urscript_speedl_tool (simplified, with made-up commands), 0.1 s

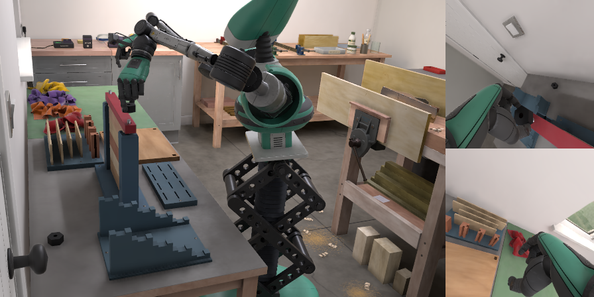R -389 405 1973, 0 100 -3, -100 0 -10, 31, tips 15 15 124, 15 78 125, 7 43 74, -10 40 66, -22 39 59. L -248 377 1273, 0 100 0, 24 0 97, 19, tips 17 -22 125, 14 -68 125, 7 -45 62, -10 -43 56, -22 -42 51. Base. Camera 737, 2 36 93, 100 -6 0

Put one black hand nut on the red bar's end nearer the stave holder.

right: speedl(in_tool([0.000, 0.000, 0.000, 0.00, 0.00, 0.00]), a=5)
right: rq_move(172)
right: set_thumb([0.000, 0.000, 0.000])
right: set_index([0.000, 0.000, 0.000])
right: set_middle([0.000, 0.000, 0.000])
right: set_ring([0.000, 0.000, 0.000])
right: set_little([0.000, 0.000, 0.000])
left: speedl(in_tool([-0.002, 0.003, 0.021, 0.00, 0.00, 0.00]), a=5)
left: rq_move(244)
left: set_thumb([0.000, 0.000, 0.000])
left: set_index([0.000, 0.000, 0.000])
left: set_middle([0.000, 0.000, 0.000])
left: set_ring([0.000, 0.000, 0.000])
left: set_little([0.000, 0.000, 0.000])
set_base([0.000, 0.000, 0.00])
